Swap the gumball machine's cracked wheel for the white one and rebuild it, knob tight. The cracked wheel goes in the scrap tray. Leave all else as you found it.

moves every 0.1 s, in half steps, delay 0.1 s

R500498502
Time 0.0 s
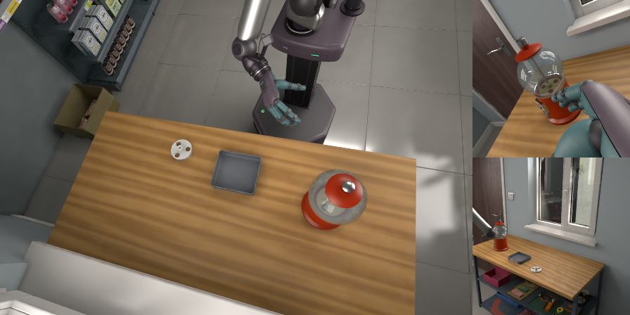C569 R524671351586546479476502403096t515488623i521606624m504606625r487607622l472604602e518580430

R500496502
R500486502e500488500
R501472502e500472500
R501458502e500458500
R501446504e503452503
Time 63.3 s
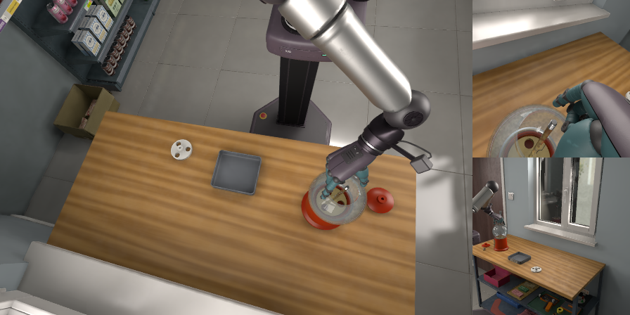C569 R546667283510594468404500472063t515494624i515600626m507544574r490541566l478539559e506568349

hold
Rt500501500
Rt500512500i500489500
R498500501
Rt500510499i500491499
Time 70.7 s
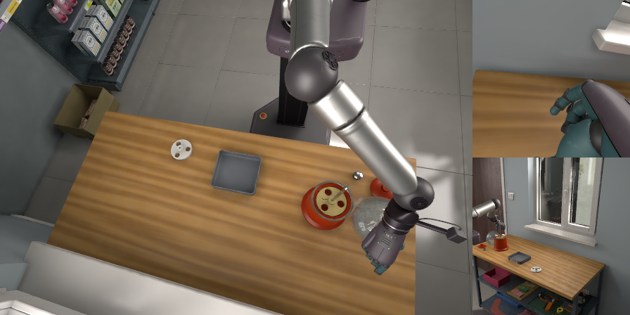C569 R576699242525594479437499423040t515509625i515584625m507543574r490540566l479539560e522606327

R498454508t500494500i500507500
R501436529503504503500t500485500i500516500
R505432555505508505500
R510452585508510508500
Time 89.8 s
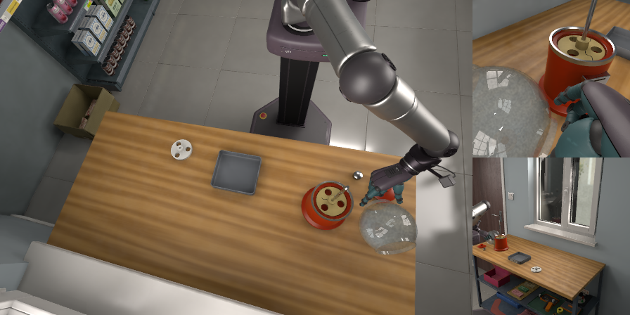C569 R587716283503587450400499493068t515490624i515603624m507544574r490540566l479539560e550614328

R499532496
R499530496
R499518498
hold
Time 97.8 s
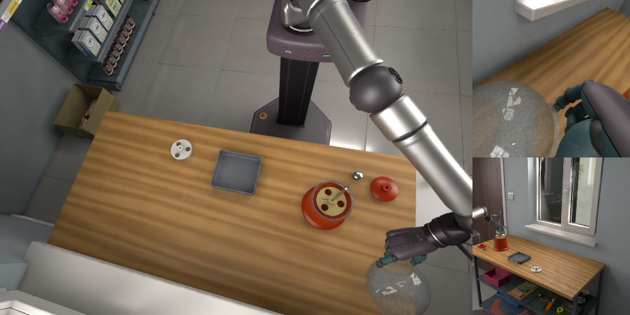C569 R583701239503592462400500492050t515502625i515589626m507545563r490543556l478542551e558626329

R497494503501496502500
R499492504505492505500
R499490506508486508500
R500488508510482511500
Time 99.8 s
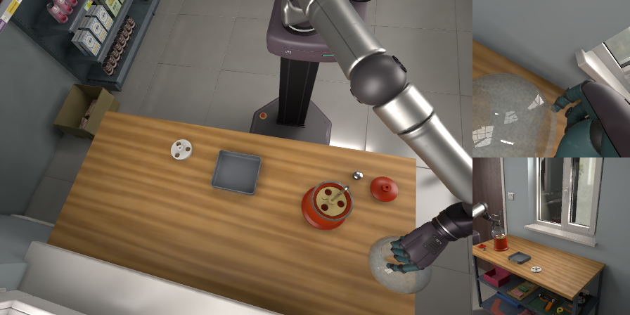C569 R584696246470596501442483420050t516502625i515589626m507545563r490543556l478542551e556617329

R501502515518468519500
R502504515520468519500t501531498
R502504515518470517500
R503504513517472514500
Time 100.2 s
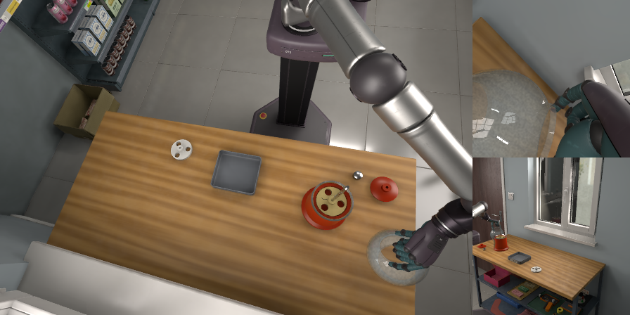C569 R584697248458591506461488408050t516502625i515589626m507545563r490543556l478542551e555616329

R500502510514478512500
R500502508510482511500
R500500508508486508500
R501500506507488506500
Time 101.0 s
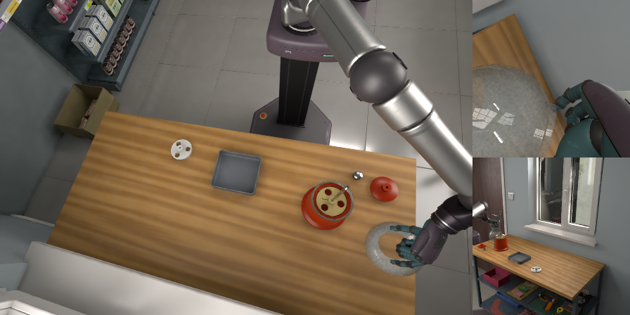C569 R584698250447584507482497402050t516502625i515589626m507545563r490543556l478542551e555615329

hold
R495492503
R488488505
R478488507
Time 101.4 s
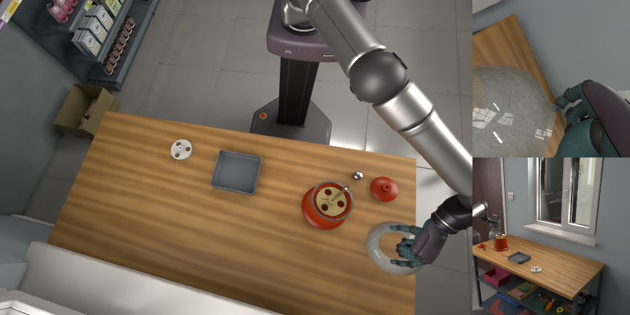C569 R584698250447584507482497402050t515502625i515589626m507545563r490543556l478542551e555615329

R469490509
R463496509
R461496509
R463498509
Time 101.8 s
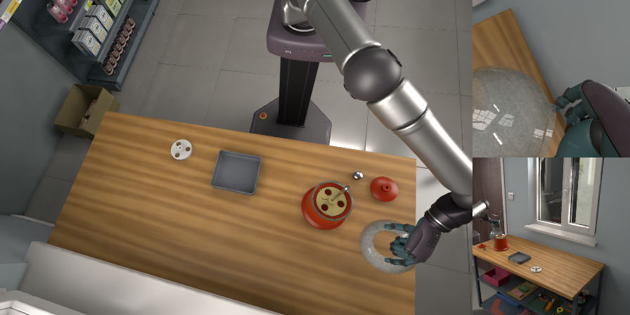C569 R579697251447584507482497402050t515502625i515589626m507545563r490543556l478542551e550611328

R465498510
hold
R488498505
hold
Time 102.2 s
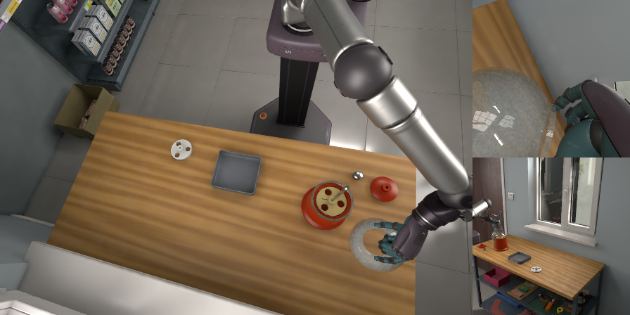C569 R573697252447584507482497402050t515502625i515589626m507545563r490543556l478542551e545608328

hold
R498500501
R498502501
R500502502
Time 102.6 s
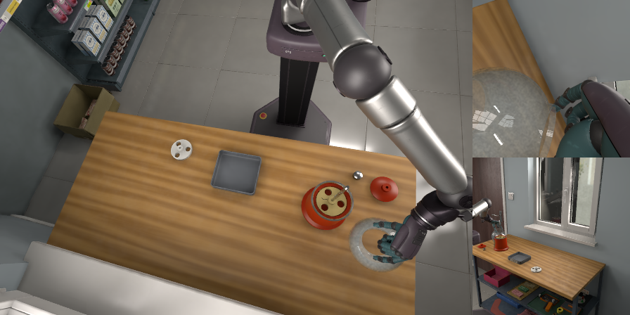C569 R573698252447584507482497402050t515502625i515589626m507545563r490543556l478542551e545608328

R503498503
R508496502
R512498501
R519498498
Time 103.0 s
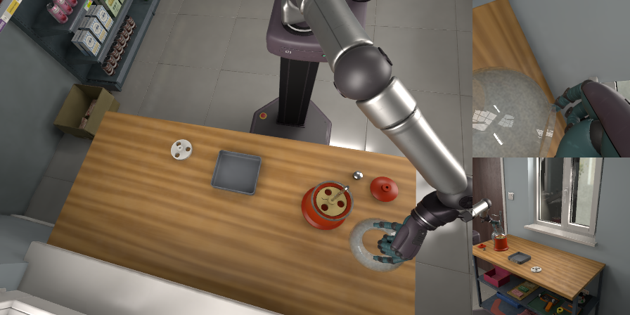C569 R573698252447584507482497402050t515502625i515589626m507545563r490543556l478542551e546609328

R525500500
R527500498
R527502498
R530504497
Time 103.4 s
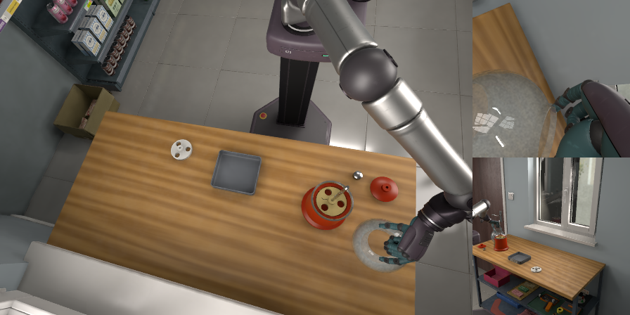C569 R578698252447584507482497402050t515502625i515589626m507545563r490543556l478542551e550611328

R528506497
R525506498
R519506498
R515506499
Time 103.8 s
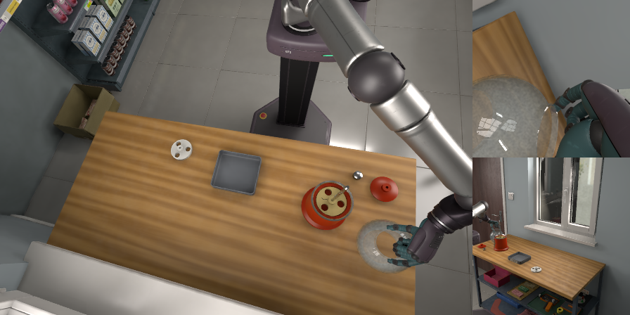C569 R583699251447584507482497402050t514502625i515589626m507545563r490543556l478542551e555615329

R512506501
R508506502
R503506503t504530498
hold
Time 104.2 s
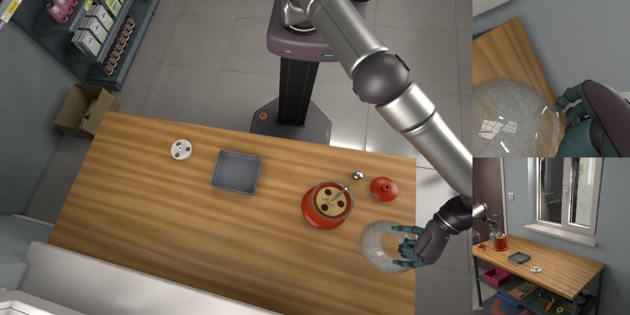C569 R586700250447584507482497402050t513502625i514589626m507545563r490543556l478542551e558617330

hold
R495504503
hold
hold
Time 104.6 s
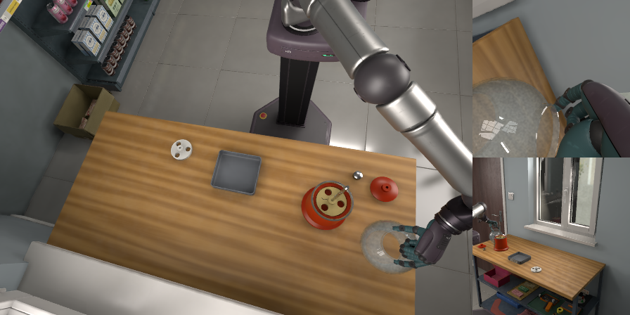C569 R587700250447584507482497402050t513502625i514589626m507545563r490543556l478542551e558618330

R501506502t505531498
R505506503
R512506503
R512506503
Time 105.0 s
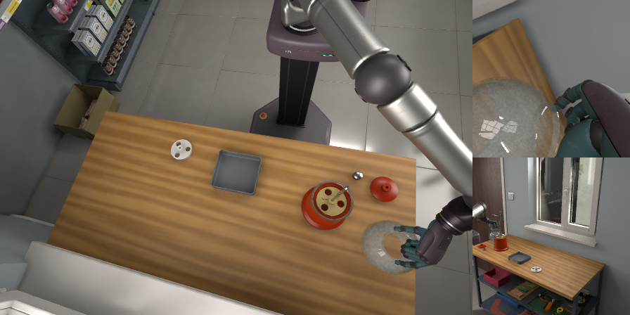C569 R588700250447584507482497402050t513502625i514589626m507545563r490543556l478542551e559619330

R511506505
R509506504
hold
hold
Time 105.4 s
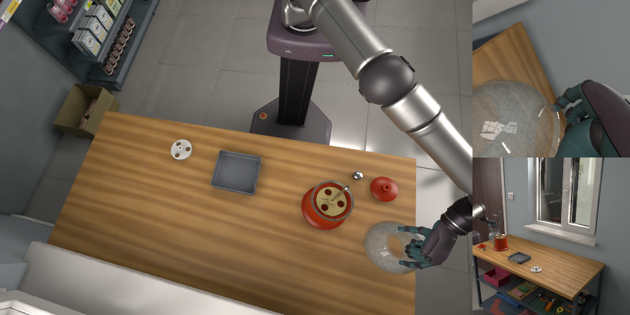C569 R590700250447584507482497402050t514502625i514589626m507545563r490543556l478542551e562621331

hold
R497498503
hold
hold
hold
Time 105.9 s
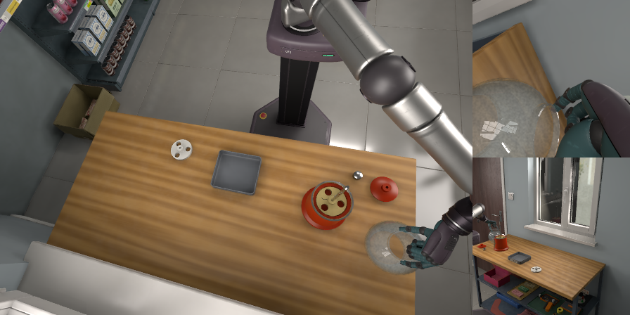C569 R591700249446584507482497402050t515502625i514589626m507545563r490543556l478542551e562621331

R499496504
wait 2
R498498501
Rt503529498i502473497
R497500503t502514500i501487500
R497506503t500499500i500501500
R495506503t500498500i500502500
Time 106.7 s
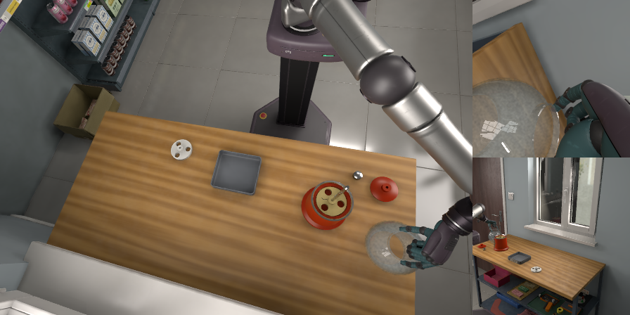C569 R591700250447584507482497402051t516501625i515590625m507545563r490543556l478542551e562621331

Rt500496500i500504500
Rt500492500i500510500m500499503r500499502l500499502
Rt500492500m500499507r500497504l500499503
Rt500496500m500498507r500497505l501497504
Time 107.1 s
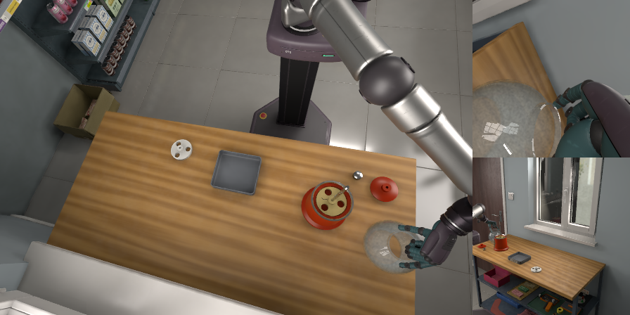C569 R591701250447584507482497402063t515494625i514600625m507544565r490542557l478541552e562621331

Rm500500506r500499506l501499505
Rm500500504
R499496504r500501503l500500503
Rm500500502r500500502
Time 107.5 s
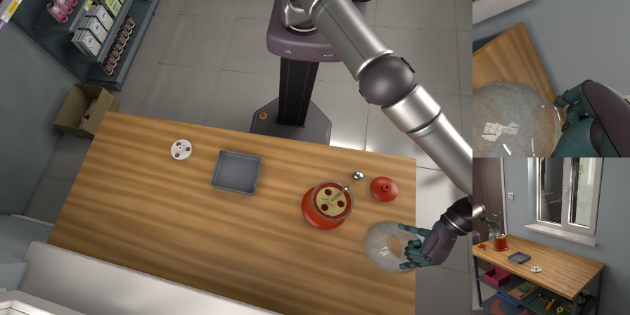C569 R591701250447584507482497402064t515492624i515600626m507543573r490541564l479539558e562621331

Rl500500502
R497482503
R497460503t500501500r500500501
R490442514497504497500t500512500i501491500
R481440535494512492500
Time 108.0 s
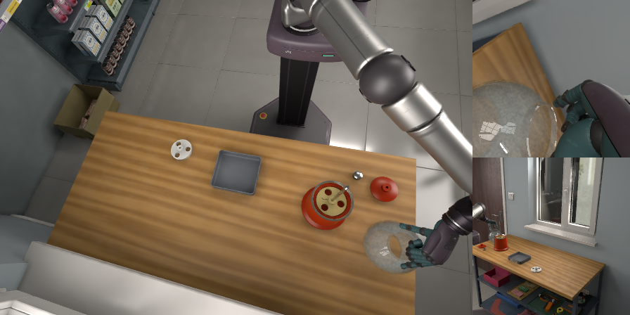C569 R591698250447584507482497402064t515492624i515600626m507543574r490540566l479539560e561619331

R470450556487520486500t499510499i500491499
R461468575484528482500t500511499i500491499
R455484584482530479500t500513500i500489500
R454492587483532477500t500513500i500487500
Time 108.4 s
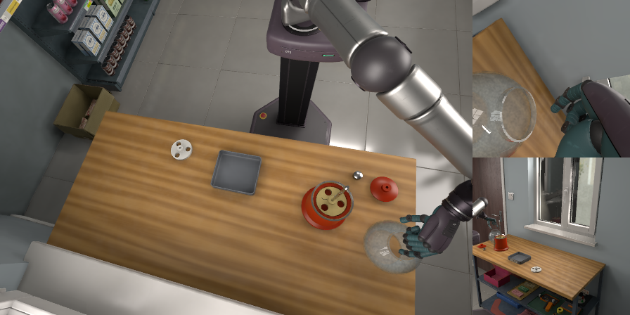C569 R586690258454589506471492405043t515507624i515587625m507543574r490540566l479539560e552604330

R454494587481532477500t500506500i500492500
R453492589481532477500t500506499i500493499m500500499r500500499l500500499
R453492589481532477500t500501500i500496500m499500500r499500500l500499500
R454492587483532477500t500502500
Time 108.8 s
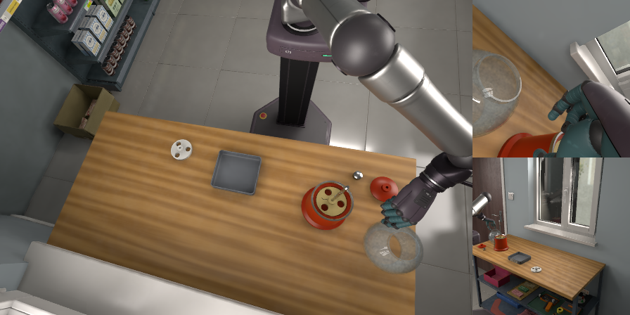C569 R579689274468595503452486414025t515519624i515574625m507543574r490540566l478539560e540593331

R456494588483534477500i500498500
R456494588483534477500t501514498i501486497m500500498r500500498l501501498
R452494587481532477500t500500501i500499500m500501500r501500500l501500500
R451494583481532477500t501509499i501492499m500501499r500500499l500500499
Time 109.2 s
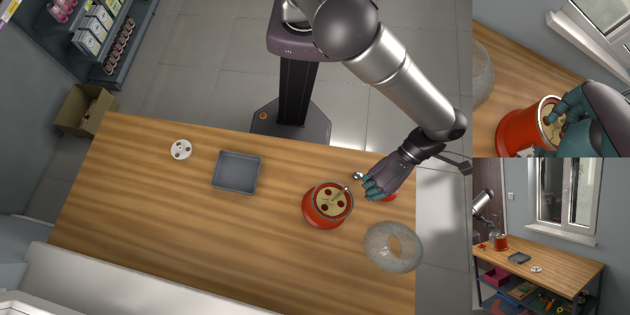C569 R571688289483598496433485427017t515524624i516568625m506543573r490540566l478539559e532584334

R445494573481532477500t499495501i499506501m500500502r500500501l500500501e450474519
R438496561483532477500i499505501
R428496548483532477500
R422496534483532477500
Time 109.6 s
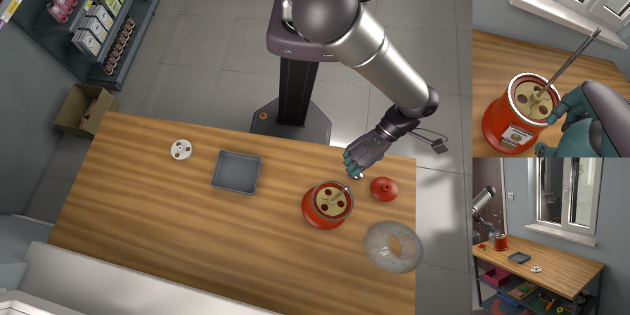C569 R562687302496599486418488444017t515524624i515569625m506543574r490540566l479539559e522578338

R419496521481532477500t500499500
R415498510481532479500
R428506491484526482500
R448516467489518487500e458514502
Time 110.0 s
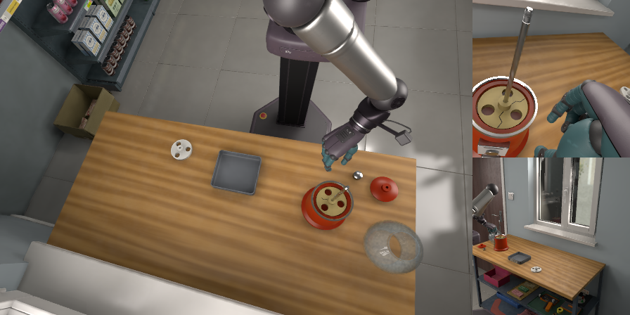C569 R548686306506596474407496463020t515522624i515571626m506543575r490540566l479539560e511574343

R477522451494510492500
R496522448
R507516463
R505508481
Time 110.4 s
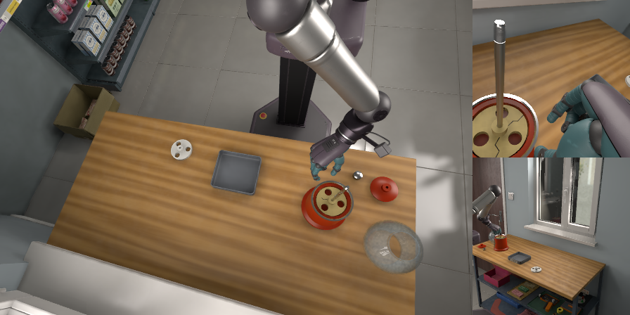C569 R542690298510594468404500471020t515522624i515571626m506543575r490540566l479539560e506577342

hold
hold
R500498500
R506502485
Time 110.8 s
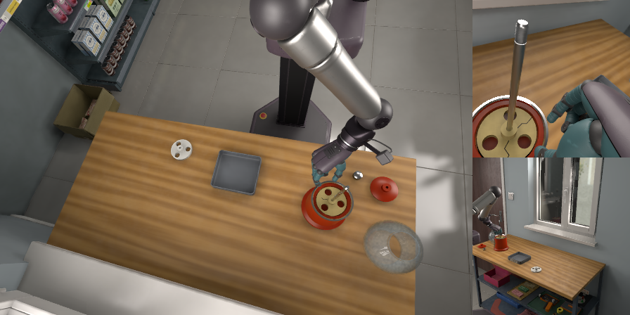C569 R542691295509594468404500471020t515522624i515571626m506543575r490540566l479539560e507579341

R511506466
R517512449
R518516445
R513524456
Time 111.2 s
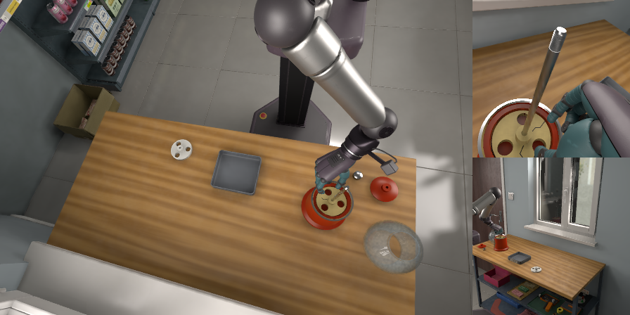C569 R545693288509594468404500471020t515522624i515571626m506543575r490540566l479539560e509581339

R507532473
R502536490
R500534498
R500524502
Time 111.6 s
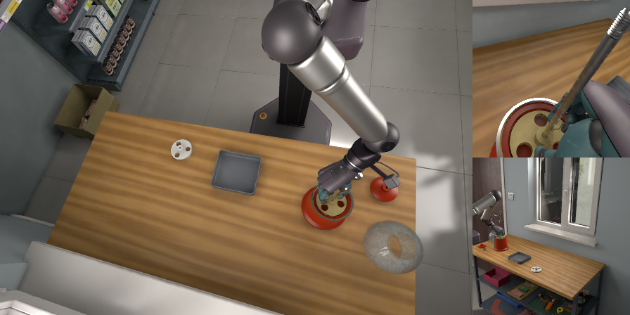C569 R546699283509594468404500471020t515522624i515571626m506543575r490540566l479539560e511587335

hold
hold
Rt500506500i500493500
Rt500512500i501487500
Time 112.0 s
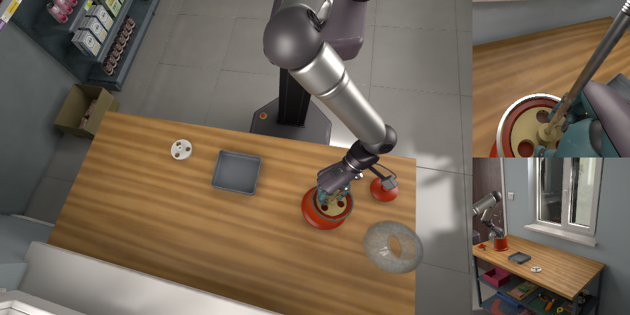C569 R546701283509594468404500471020t515522624i515571626m506543575r490540566l479539560e512589334

Rt500512500
Rt500505499i500494498m500500499
Rt500508497i501491496m500500497r500500497l500500498
Rt501512496i502487495l501500497
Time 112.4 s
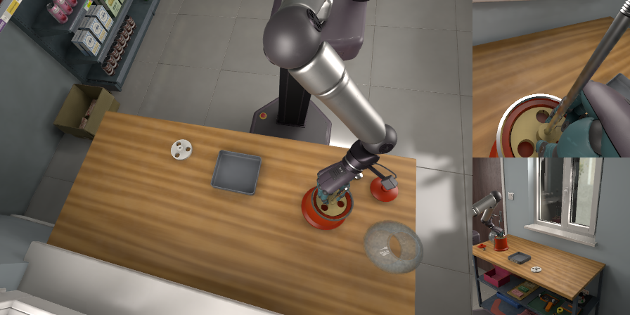C569 R546701283509594468404500471009t515529625i515563626m506543574r490540566l479539560e512589334

Rt500508498i501492498m500500497r500500497
Rt500504499i501496499m500500497r500500497l501501497
Rm500500497r500500497
Rm500500497r500500497l500500498
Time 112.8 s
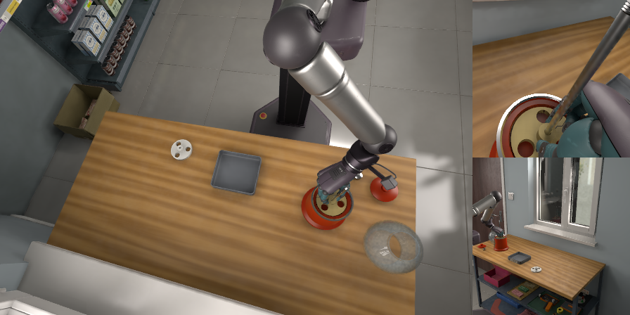C569 R546701283510594468404500471008t516530624i516563625m506544570r490540562l479540556e512590334

Rm500500497r500501498l500501498
hold
R498498501
R498486501
R498472501
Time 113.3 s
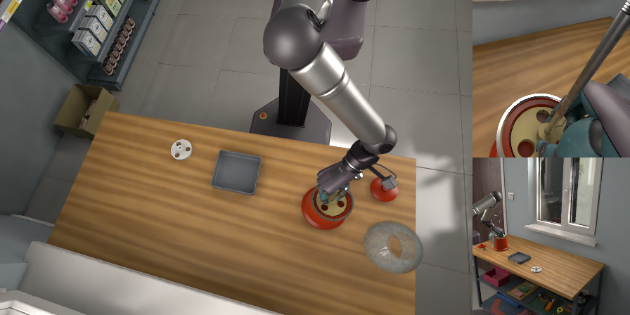C569 R546701283509594468404500471009t516530624i516563625m506544567r490541559l479541553e512590334

R500452502e488474516
R499436504
R497416503t500505499i500494499m500501499r500501499
R498402501t500506498i500493498
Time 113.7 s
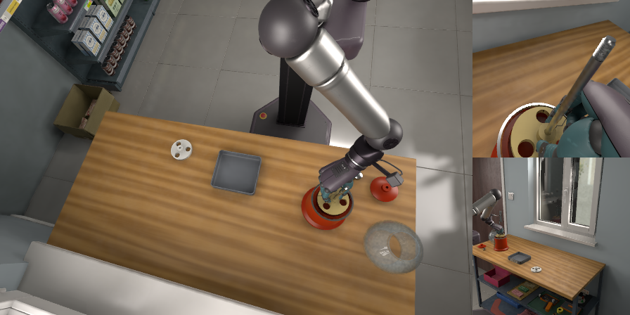C569 R546692283509594468404500471009t515530624i516563625m506544567r490541559l479541553e510585337

R498392501t501508498i501492498m500501498r500501498l500500499
R499390504t501509498i502491497m500500498l500501498
R499390504t501511497i502490497m500500498r499501498
R499392504t501512497i501489496e488446550
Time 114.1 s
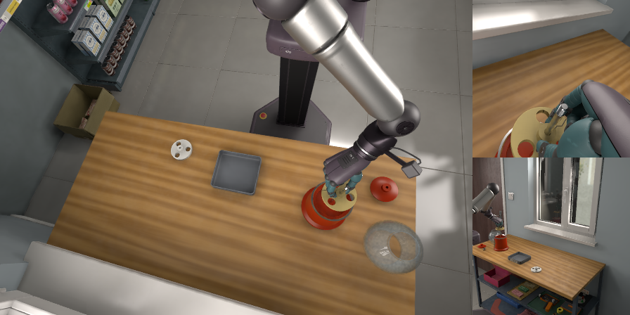C569 R546673283509594468404500471009t515530624i516562625m506545564r490542557l478542552e508572345

R498392501
R493394504500502500500
R469408515500506500500
R441428529500512500500
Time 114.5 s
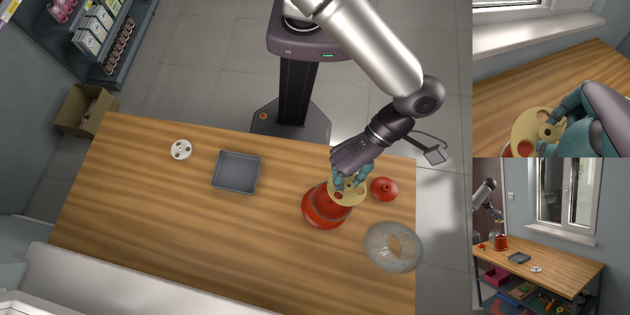C569 R546653284509594468404500472009t516530624i515562625m506545563r490543556l478542551e506562355

R412462540500518500500
R396492546500520500500
R391518549500522500500
R391534549500524500500e464492538
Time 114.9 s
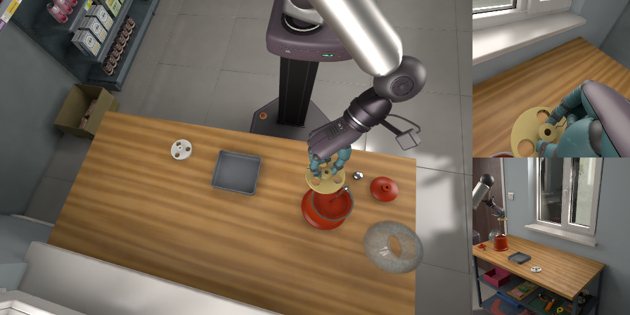C569 R530647290506594467402500482008t516530624i515562625m506545563r490543556l478542551e502554367

R397552549500524500500t500510497i501491498m500501499
R407570545500524500500t500506498i501495499
R416582541500524500500t500504499i501496499m500500501
R421588536500524500500t500505499i501494499m500499502r500500501l501499501
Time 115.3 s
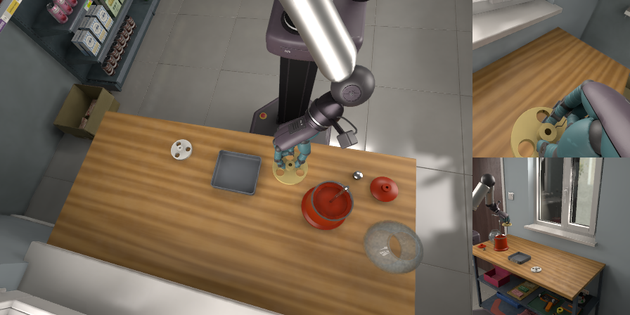C569 R511658299501594467400500497009t515530624i515563625m506545563r490543556l478542551e496554372

R423592537500522500500t501506498i501493498
R425592537500522500500t501508498i501492498e458550469
R425592537500522500500t501509498i501491497m500501499r500500499l500500499
R425592537500522500500t501511498i501490497
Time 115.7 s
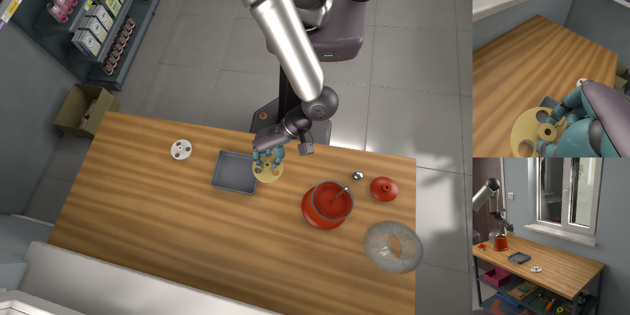C569 R497675305497594467401500512009t515530624i516563625m506544564r490542557l479541552e489561367

R423592535500522500500t501512497i501489497r500501499
R425592535500524500500r500501499
R425592535500524500500l500501500
R425592535500522500500i502488496e455572481
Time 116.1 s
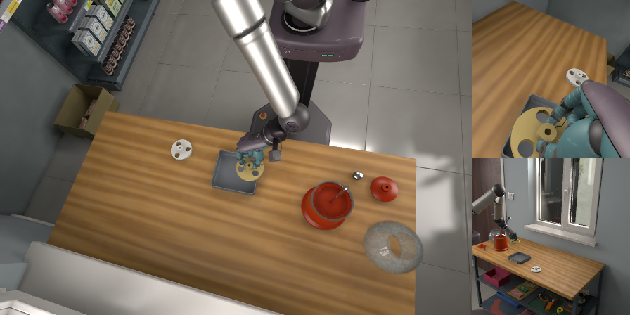C569 R483692311492594468403501526009t515530624i515563625m506545563r490543556l478541551e481572362

R430594534500522500500e455576483
R439592530500520500500e461578482
R460580521e474568481
R481562512
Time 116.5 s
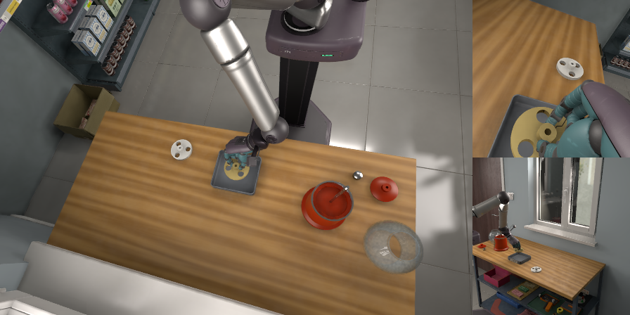C569 R470710317488594470408501539009t515530624i515562625m506545563r490543556l478542551e473586359

R495536505
hold
R501502502t501507498i501493498m500500499
Rt500504499i500496499m500499500
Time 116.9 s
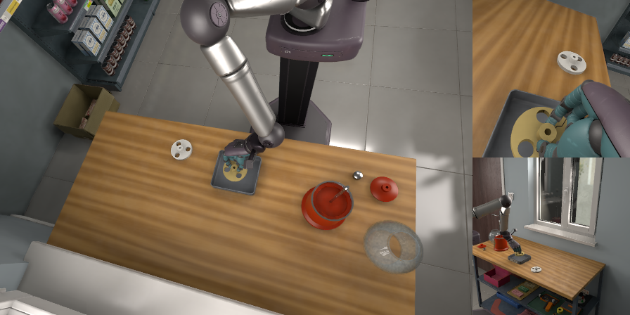C569 R469716317488594469408501539009t515530624i515562625m506545563r490543556l478542551e472593356

Ri501496499m500499501r500499501l501499501
Rm500499502r500499502
Rm500500502l501499502
hold
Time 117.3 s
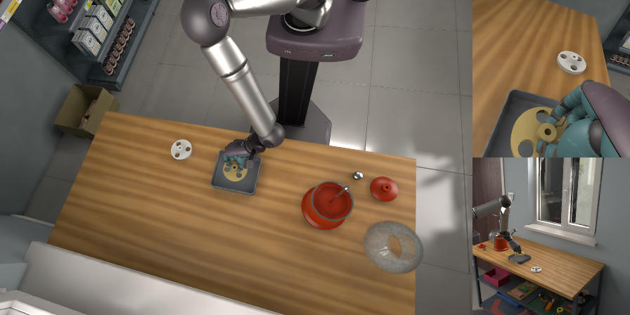C569 R469717317488594470408501539009t515530624i516563625m506544564r490542557l478541552e472593356

R502500500
hold
hold
hold
R501520502
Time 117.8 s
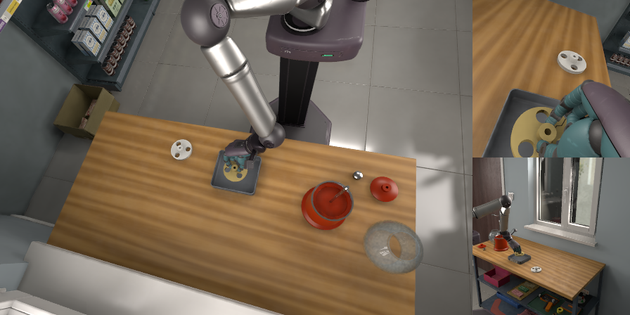C569 R469717317488594470408501539009t515530624i516563625m506544565r490542558l479541553e472593356

R501542502
R501556502
R500554500
R500544502
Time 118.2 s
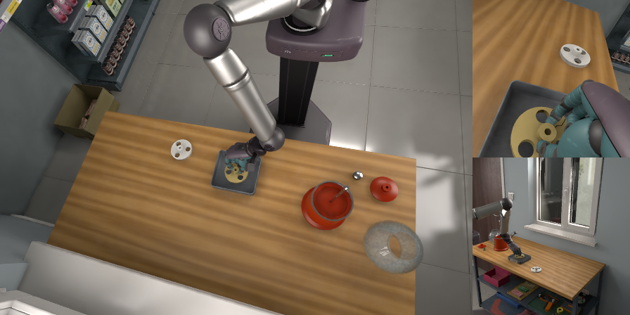C569 R469724317488594470408501539009t515530624i516563625m506544565r490542558l479541553e472598353

R500532502
hold
R501506502
Rt501505499i500494499m500500501
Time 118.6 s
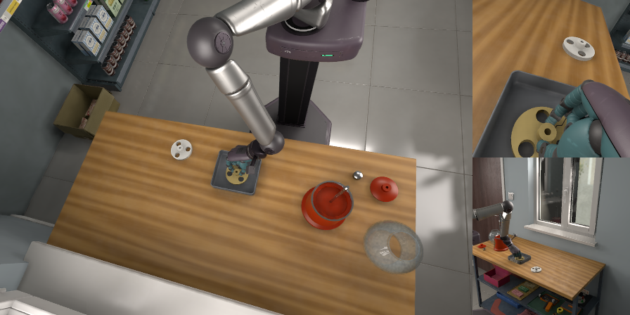C569 R469730317487594469408501539009t515530624i516563625m506544565r490542558l479541553e472604351

hold
Rt501507498i500493498
R500498502t502508498i501492498m500500499r500500499l500500499
Rm500501498r500501498l500501498
Rm500501498
Rt501508498
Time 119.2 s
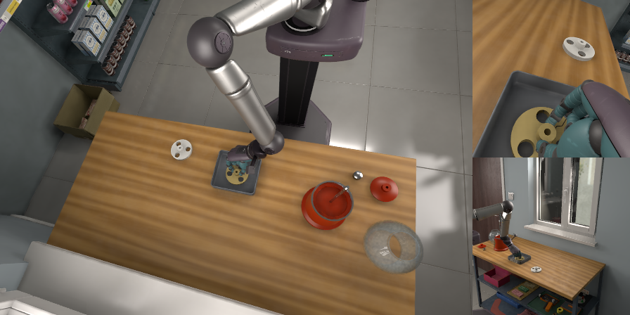C569 R469729317487594470408500539009t516530624i515562625m507545564r490543557l478541552e472604351

Rt501507498i501494498m500500499
R502500500t500503499i500497499
R502502500t500499500i500501500m500500501
Rt500497500i500503500m500500501
Rt500496500i500505500
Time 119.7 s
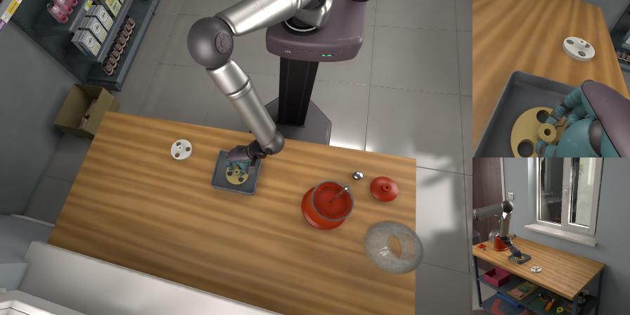C569 R469730317487594470408500539011t516528624i515563625m507545564r490543556l478542551e472604351

Rt500491500i500511500m500498503r500498503l500499503
Rt499490500i499512500m500499504r500499503
Rt499491500i499511500m500500506r500498507l501498506
Rt499494500m500500506
